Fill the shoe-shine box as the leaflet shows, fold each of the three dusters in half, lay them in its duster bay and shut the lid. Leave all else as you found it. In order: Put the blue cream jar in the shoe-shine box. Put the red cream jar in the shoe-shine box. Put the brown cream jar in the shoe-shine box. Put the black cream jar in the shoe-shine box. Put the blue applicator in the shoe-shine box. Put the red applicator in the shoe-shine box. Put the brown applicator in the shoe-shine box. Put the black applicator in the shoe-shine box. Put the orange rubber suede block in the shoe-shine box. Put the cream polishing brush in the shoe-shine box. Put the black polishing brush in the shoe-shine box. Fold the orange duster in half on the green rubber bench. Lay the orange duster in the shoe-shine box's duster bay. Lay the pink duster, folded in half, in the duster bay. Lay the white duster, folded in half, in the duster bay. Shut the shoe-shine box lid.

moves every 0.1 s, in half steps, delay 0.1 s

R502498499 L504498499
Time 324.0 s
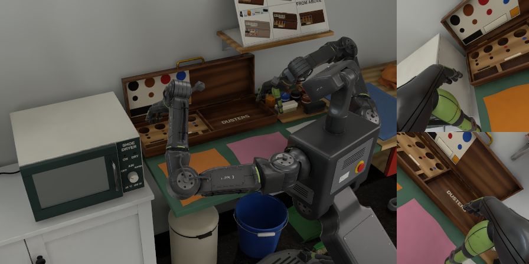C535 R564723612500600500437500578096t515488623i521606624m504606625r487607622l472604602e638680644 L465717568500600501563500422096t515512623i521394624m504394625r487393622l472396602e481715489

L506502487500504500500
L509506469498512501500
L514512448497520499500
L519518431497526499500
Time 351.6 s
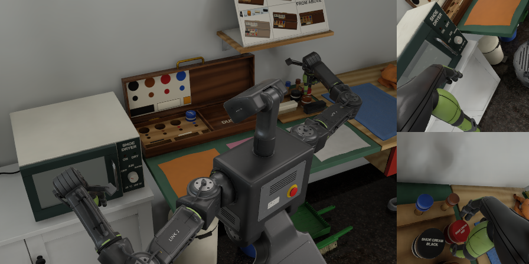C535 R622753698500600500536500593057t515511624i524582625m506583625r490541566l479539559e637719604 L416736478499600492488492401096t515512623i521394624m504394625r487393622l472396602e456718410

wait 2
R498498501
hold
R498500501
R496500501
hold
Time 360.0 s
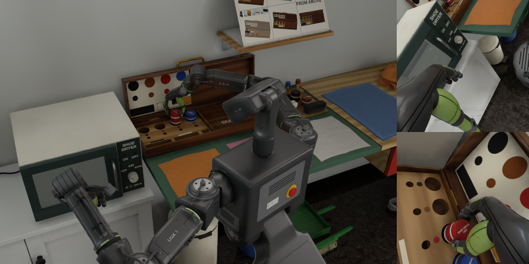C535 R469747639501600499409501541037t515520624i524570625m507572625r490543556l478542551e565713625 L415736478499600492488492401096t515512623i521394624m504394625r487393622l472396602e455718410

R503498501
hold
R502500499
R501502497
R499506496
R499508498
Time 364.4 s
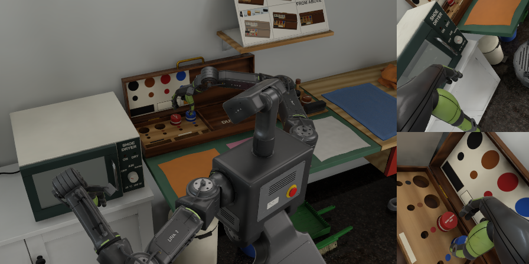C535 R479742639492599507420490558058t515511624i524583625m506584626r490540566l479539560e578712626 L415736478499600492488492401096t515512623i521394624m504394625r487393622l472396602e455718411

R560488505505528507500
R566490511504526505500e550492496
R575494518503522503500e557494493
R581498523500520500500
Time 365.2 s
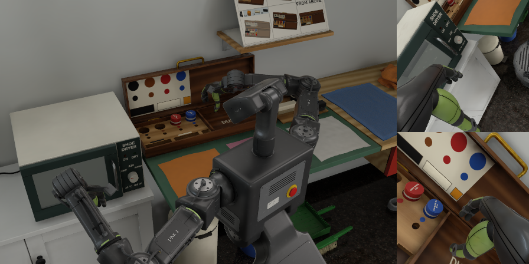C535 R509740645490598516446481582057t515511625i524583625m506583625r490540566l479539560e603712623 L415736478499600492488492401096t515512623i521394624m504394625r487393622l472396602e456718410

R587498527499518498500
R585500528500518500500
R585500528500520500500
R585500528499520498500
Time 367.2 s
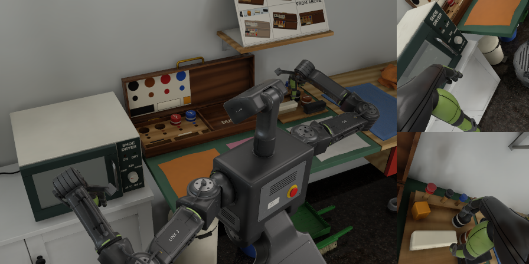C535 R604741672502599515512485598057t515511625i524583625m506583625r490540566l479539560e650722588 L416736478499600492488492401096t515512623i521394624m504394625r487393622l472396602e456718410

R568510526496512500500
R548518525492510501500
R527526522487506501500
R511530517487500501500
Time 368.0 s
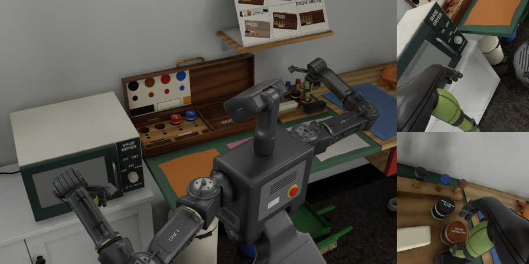C535 R618749679501600502520498598057t515511625i524583625m506583625r490540566l479539560e649722589 L416736478499600492488492401096t515512623i521394624m504394625r487393622l472396602e456718410

hold
hold
R498500501
hold
hold
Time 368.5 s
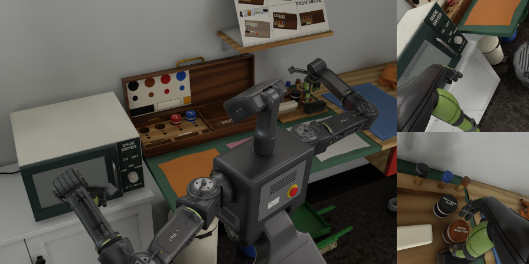C535 R618751679500600500519500598057t515511624i524583625m506583625r490540566l479539560e648722590 L416736478499600492488492401096t515512623i521394624m504394625r487393622l472396602e456718410

hold
R496502501
R494502502
R494502502t501499500
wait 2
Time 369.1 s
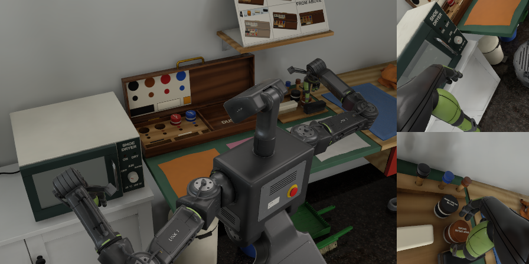C535 R618751679500600500519500598058t514511624i524583625m506583625r490540566l479539560e648722590 L416736478499600492488492401096t515512623i521394624m504394625r487393622l472396602e456718410

hold
Rt502500500
hold
hold
R500502500500510500500t501503500i500497500m500497500
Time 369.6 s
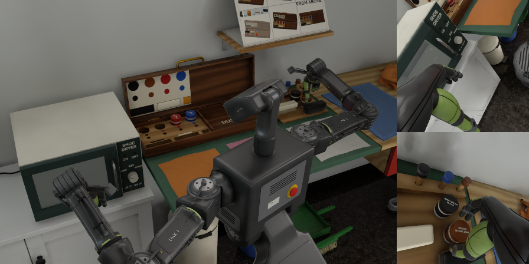C535 R618751679500600499519500598057t515511624i524583625m506583625r490540566l479539560e648722590 L416736478499600492488492401096t515512623i521394624m504394625r487393622l472396602e456718410

R502500499500518500500t501506500i499497500m500497499l500500499
R503500501500520500500t501514499i499493500m500493499r500500498l500500498
R501502502502520499500t501522497i499489499m500489498r500500497l501500497
R500502500502520499500t499497500i500501500m500501500r500500501l500500501
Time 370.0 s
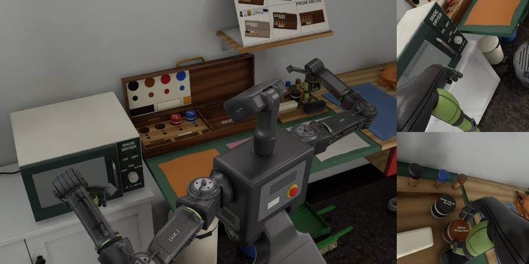C535 R618751679500600499531501595043t516520624i523577625m506578625r490540565l479539558e648721591 L416736478499600492488492401096t515512623i521394624m504394625r487393622l472396602e456718410

R498502501500518500500t499490501m500504501
R498504501500512500500t499488501i500505501m500505501r500500502
Rt500495500i500502500m500502500
Rt500499500
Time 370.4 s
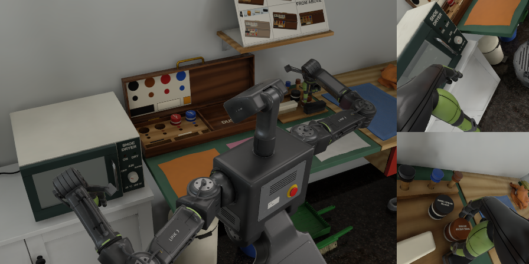C535 R618752679500600500541500591054t515512625i523581626m506581625r490540566l479539560e647721592 L416736478499600492488492401096t515512623i521394624m504394625r487393622l472396602e456718410

R499498503t500502500i500499500m500499500
Rt500506500i500495500m500495500
hold
Rt500505500i500495500m500495500
Rt500504500i500495500m500495500
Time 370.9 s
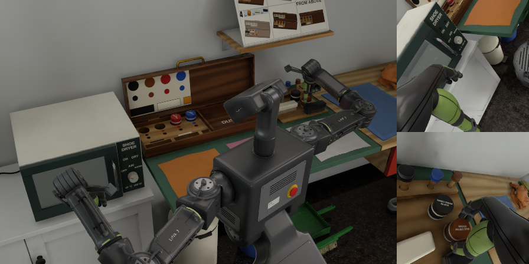C535 R619752679500600500541500591045t515517625i523577625m506577625r490540566l479539560e647721592 L416736478499600492488492401096t515512623i521394624m504394625r487393622l472396602e456718410

Rt500504500i500495500m500495500
Rt500501500i500495500m500500501
Rt501508498i500497499m500497499r500500499l500500499
Rt501517496i499494498m500493497r500500497l501500497
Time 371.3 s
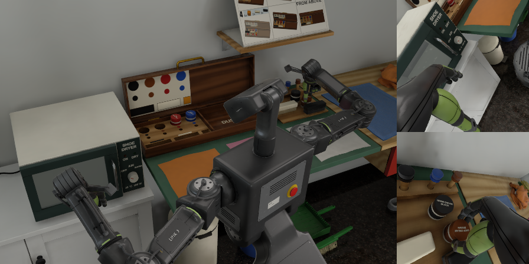C535 R619752679500600500541500591040t515518625i524572626m506574626r490540566l479539560e647721592 L416736478499600492488492401096t515512623i521394624m504394625r487393622l472396602e456718410

Rt502524494i499490498m500490496
Rr500500497l501501497
Ri499488498m500489497r500500497l501500497
Rr500500497l500500498
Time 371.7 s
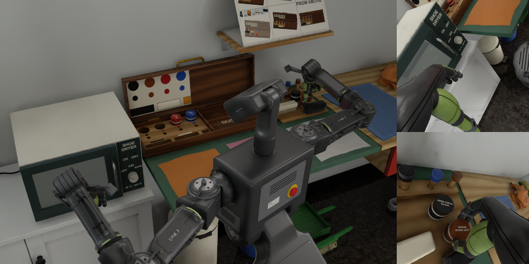C535 R618752679500600500541500591037t515521624i524573625m506573625r490540562l479539556e647721592 L416736478499600492488492401096t515512623i521394624m504394625r487393622l472396602e456718410

Rr500500497l500500498
R498496501
R498488501t502523494r500501497l500501498
R497476499503500497500
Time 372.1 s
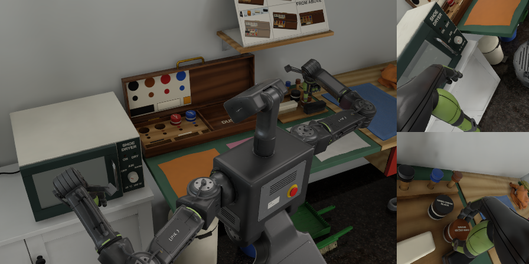C535 R619752679500600500541500591037t515521624i524572625m507573625r491540559l479539554e647721592 L416736478499600492488492401096t515512623i521394624m504394625r487393622l472396602e456718410

R497462497509498495500
R495452493514496492500r499501499l500501499
R491448488520492490500
R484450485522490491500
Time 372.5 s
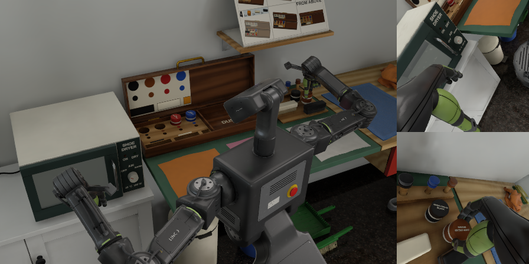C535 R618743678504600508539491592037t515521624i524572625m507573625r490541557l478541552e648721590 L416736478499600492488492401096t515512623i521394624m504394625r487393622l472396602e456718410

R461462483517484494500r500501499l500501499e507506489
R437478481507478497500e498504501
R420492481502474499500e491502510
R413498480500474500500
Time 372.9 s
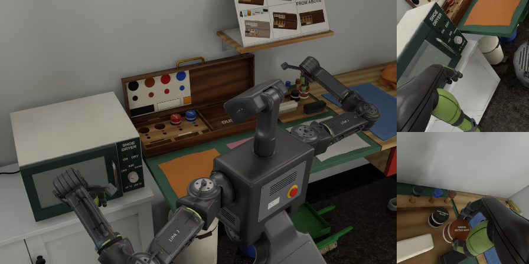C535 R609737674506598519526480594037t515521624i524572625m507573625r490542556l478542551e648722590 L416736478499600492488492401096t515512623i521394624m504394625r487393622l472396602e456718410

R410498478500474500500
R409498479500474500500
R410498478499472503500
R411498480499472503500
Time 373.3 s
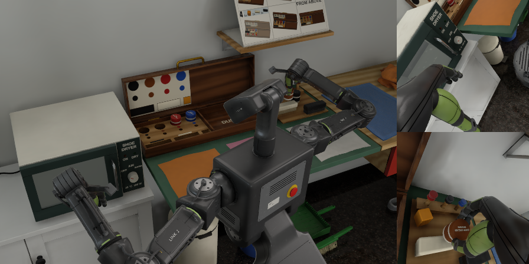C535 R592737670503598520510479597037t515521624i524572625m507573625r490542556l478542551e646721593 L416736478499600492488492401096t515512623i521394624m504394625r487393622l472396602e456718410

R411500480498474501500
R409500479500474500500
R409498479500472500500
R410498478500472500500
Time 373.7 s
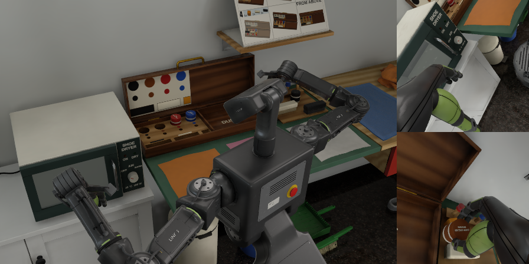C535 R573737665499598520490480597037t515521624i524572625m507573625r490542556l478542551e641719599 L416736478499600492488492401096t515512623i521394624m504394625r487393622l472396602e456718410

R412498478498474501500
R412498478499474503500
R412498478500476500500e461486532
R414500475500478500500e455484534
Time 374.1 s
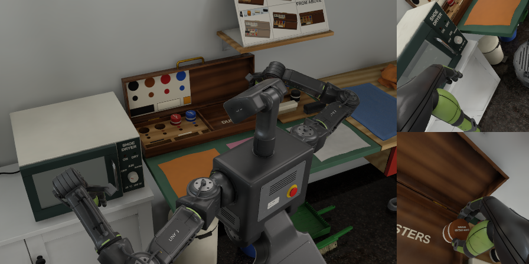C535 R554736660494598519471480594037t515521624i524572625m507573625r490542556l478542551e634718607 L416736478499600492488492401096t515512623i521394624m504394625r487393622l472396602e456718410

R413498473498480501500e449482534
R412500471498480501500
R413498473498480501500
R413498473498478501500
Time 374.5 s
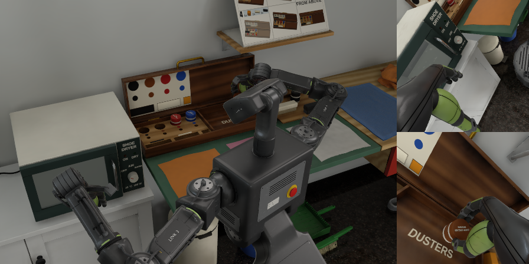C535 R535737654492598517457481588037t515521624i524572625m507573625r490542556l478542551e623714614 L416736478499600492488492401096t515512623i521394624m504394625r487393622l472396602e456718410

R415500472497478499500
R414500471499480498500
R414500471500480500500
R415498472498480501500
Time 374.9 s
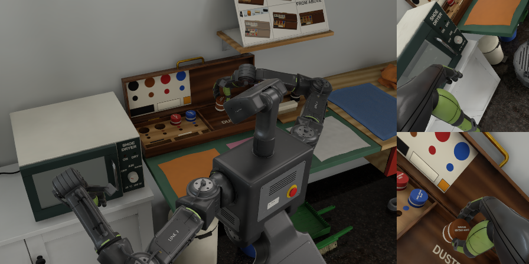C535 R516737648491598515443483580037t515521624i524572625m507573625r490542556l478542551e610712621 L416736478499600492488492401096t515512623i521394624m504394625r487393622l472396602e456718410

R415500474498478501500
R414500475497478499500
R414500475497476497500
R412500478496474495500
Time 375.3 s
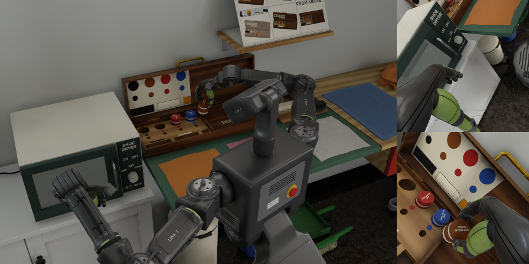C535 R495737642489599511429485569037t515521624i524572625m507573625r490542556l478542551e590710625 L415736478499600492488492401096t515512623i521394624m504394625r487393622l472396602e456718410

R412500482495474493500e417486502
R412500482495474493500
R414500481495474493500
R413502480495474491500
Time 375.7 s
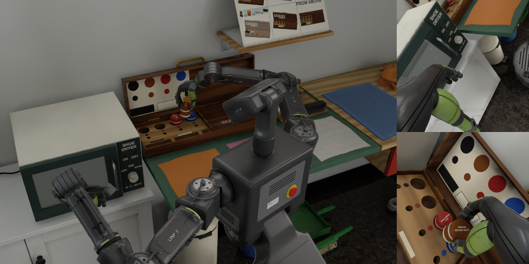C535 R478737638493600506418491556037t515521624i524572625m507573625r490542556l478542551e577708626 L415736478499600492488492401096t515512623i521394624m504394625r487393622l472396602e456718410

R414500481495474493500
R416502483495474493500
R435508486496480495500
R453514490497486497500
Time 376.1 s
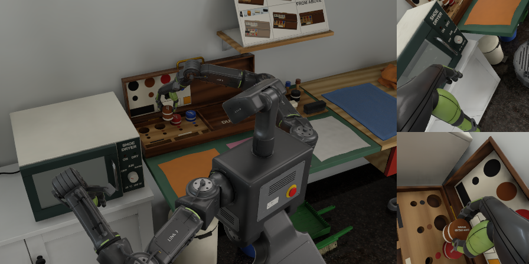C535 R459738633499600501408498539037t515521624i524572625m507573625r490542556l478542551e557708622 L415737478499600492488491401096t515512623i521394624m504394625r487393622l472396602e456718410

R477522496
R493528498
R500524500t503522495i498488497m499490498r500501500
R501516502
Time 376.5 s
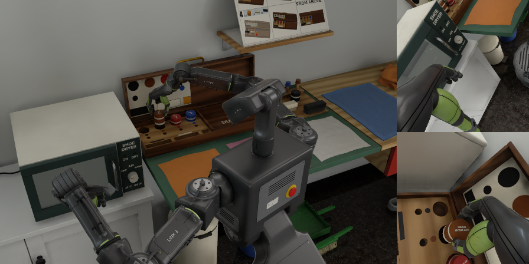C535 R452743632500600499406501533037t515521624i524572625m507573625r490542556l478542551e550710619 L415736478499600492488492401096t515512623i521394624m504394625r487393622l472396602e456718410

hold
R502500499
hold
hold
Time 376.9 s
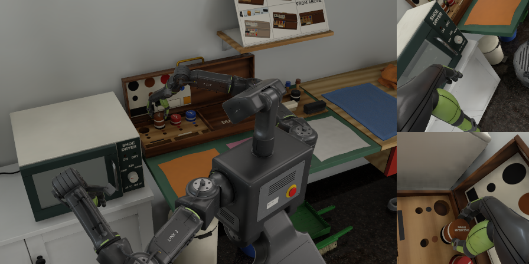C535 R452746632500600499406500533037t516521624i524572625m506572626r490543556l478542551e550712620 L415737478499600492488492401096t515512623i521394624m504394625r487393622l472396602e456718410

hold
hold
R504496500
R506494500t501523494
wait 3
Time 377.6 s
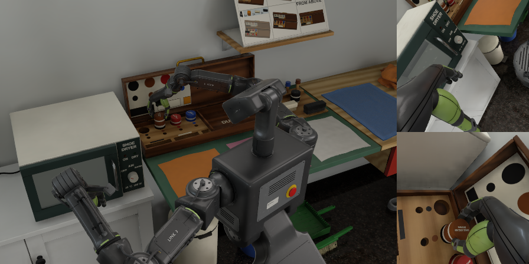C535 R452745632500600499406500533037t516521624i524572625m506572626r490543556l478542551e550711620 L415736478499600492488492401096t515512623i521394624m504394625r487393622l472396602e456718410

hold
R502504499
R502508499
R503510501
R503508501
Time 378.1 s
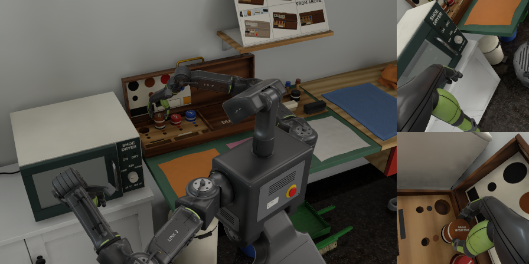C535 R452746632500600499406500533037t516521624i524572625m506572626r490543556l478542551e550712620 L415736478499600492488492401096t515512623i521394624m504394625r487393622l472396602e456718410

R504510500
R504510499
R503510501t500522494
R502508499
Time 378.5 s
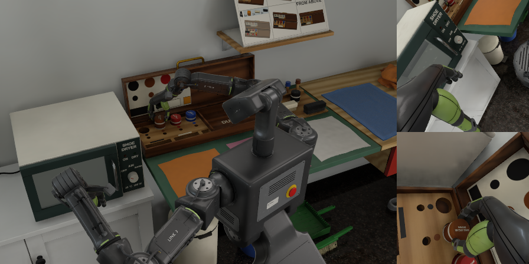C535 R452749632500600499406500533037t516521624i524572625m506572626r490543556l478542551e551714620 L415736478499600492488492401096t515512623i521394624m504394625r487393622l472396602e456718410

R502508499
R502508499
hold
hold
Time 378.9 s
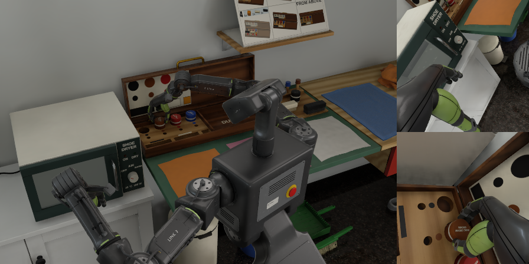C535 R452751632500600499406500534037t514521624i524572625m506572626r490543556l478542551e551714620 L415736478499600492488492401096t515512623i521394624m504394625r487393622l472396602e456718410

hold
Rt501515497i499492498m500494498
Rt500503500i500498500m500498500
Rt500498500i500502500m500501500
Rt500497500i500504500m500503500
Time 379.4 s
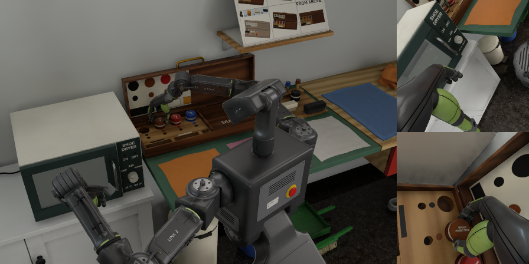C535 R452751632500600499406500533038t514520624i524573625m506573626r490543556l478542551e551715620 L415736478499600492488492401096t515512623i521394624m504394625r487393622l472396602e456718410

Rt500495500i500506500m500506500r500500501l500500501
Rr500499502l501498503
R503498501t501498500i500502500m500503499r500498506l500499503
Rr500499504l501498505
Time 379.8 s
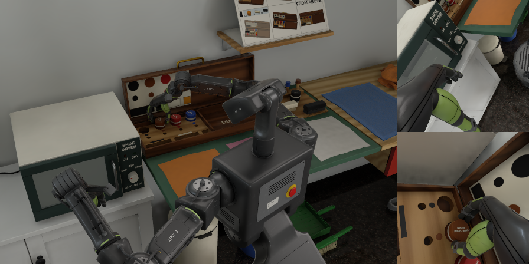C535 R452751632500600499406500533048t514515625i524578625m506577626r490542557l478541552e551714620 L415736478499600492488492401096t515512623i521394624m504394625r487393622l472396602e456718410

Rl500499503
Rr500500502
R502496499l500500502
Rm500499500r500500502
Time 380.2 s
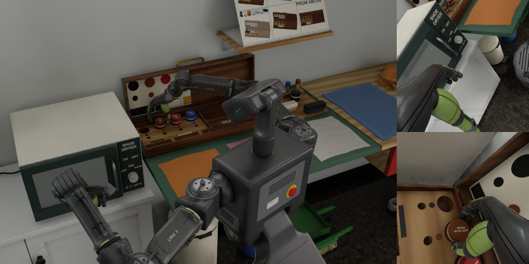C535 R452751632500600499406500533049t515515624i524578625m506579625r490541562l478539556e551714620 L415736478499600492488492401096t515512623i521394624m504394625r487393622l472396602e456718410

Rr500500502
Rr500500502l501500502
Rr500500502
hold
Rr500499501
R503494501t500496500i500504500m500505500
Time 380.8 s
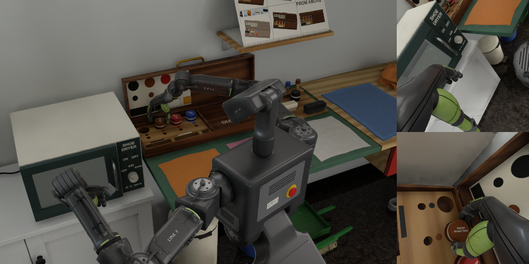C535 R452751632500600499406500533049t515515624i524578625m506578625r490541566l479539560e551714620 L415736478499600492488492401096t515512623i521394624m504394625r487393622l472396602e456718410

R503486501
R504474500503500501500
R513466501503504503500
R527466505502508506500t500499500
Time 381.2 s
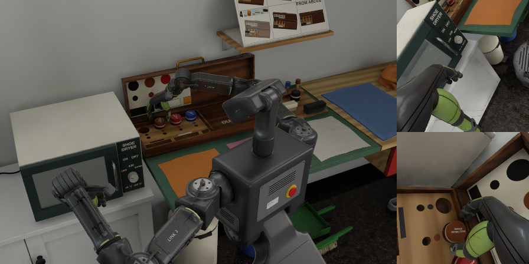C535 R453746632499600501406499534056t515512624i524582625m506583625r490540566l479539560e552712620 L415737478499600492488492401096t515512623i521394624m504394625r487393622l472396602e456718410

R548476508503516507500
R566482511505524509500
R578488513505528509500
R582490514505528509500
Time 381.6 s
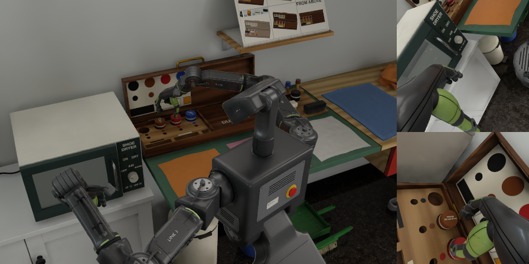C535 R463743634494600504412493546057t515511624i524582625m506583625r490540566l479539560e561710623 L415736478499600492488492401096t515512623i521394624m504394625r487393622l472396602e456718410

R582492514505530509500
R580490513505530509500
R582492514505528507500
R583492516504528505500
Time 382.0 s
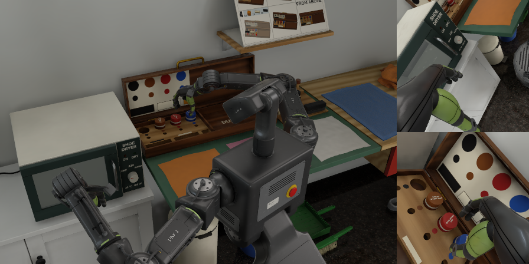C535 R483741637488599511426484566057t515511624i524582625m506583625r490540566l479539560e582710626 L415736478499600492488492401096t515512623i521394624m504394625r487393622l472396602e456718410

R582494520501526504500
R583496522501522502500
R586498525501520502500
R587498527500520500500
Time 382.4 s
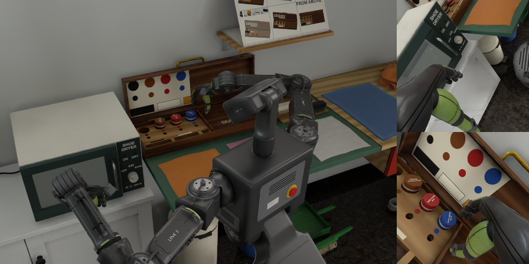C535 R498740641488598515438481576057t515511624i524582625m506583625r490540566l479539560e593711625 L415736478499600492488492401096t515512623i521394624m504394625r487393622l472396602e456718410

R587498527499520498500
R585500528499520498500
R585500528500520500500
R585500528500520500500
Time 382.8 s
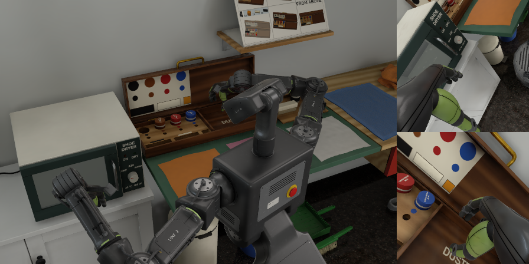C535 R519740647490598517452481586057t515511624i524582625m506583625r490540566l479539560e611713620 L415736478499600492488492401096t515512623i521394624m504394625r487393622l472396602e456718410

R585500528499520498500
R585500528499520498500
R585498528500520500500
R585500528500520500500
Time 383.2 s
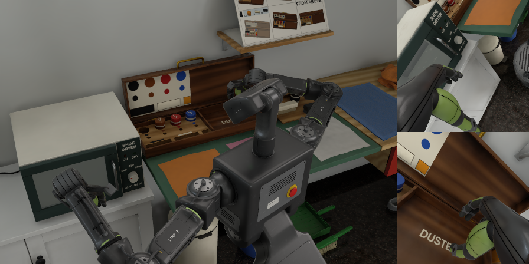C535 R535740652493598518464481591057t515511624i524582625m506583625r490540566l479539560e621715616 L416736478499600492488492401096t515512623i521394624m504394625r487393622l472396602e456718410

R586500529499520498500
R585500532499520498500
R582500535500522500500
R580500540500522500500
